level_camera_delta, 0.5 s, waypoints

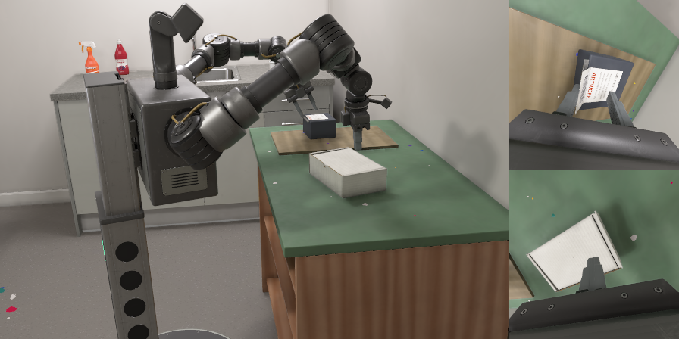R 291 503 1512, 8 99 14, 8 14 -99, 0. L 196 535 2075, 42 91 7, 90 -42 14, 49. Base. Camera 652, -1 35 94, 100 4 0

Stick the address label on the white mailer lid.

R513502495499469498500 L486503497500500500451 B500500500
